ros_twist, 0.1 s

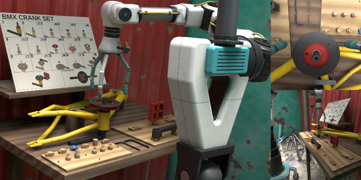R 549 -39 185, 0 0 -100, 33 94 0, 134, tips 0 -73 200, 64 37 200, -64 37 200. Base. Camera -675 800 531, 76 -61 -22, -60 -79 11

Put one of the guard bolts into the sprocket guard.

twist: {linear: {x: -0.049, y: 0.015, z: 0.029}, angular: {x: 0.01, y: 0.01, z: 0.18}}
gripper: {position: 0.128}
thumb: {thumb_x: 0.000, thumb_y: 0.040, thumb_z: 0.000}
index: {index_x: -0.044, index_y: -0.031, index_z: 0.001}
middle: {middle_x: 0.042, middle_y: -0.020, middle_z: 0.000}
cmd_vel: {linear: {x: 0.000, y: 0.000}, angular: {z: 0.00}}
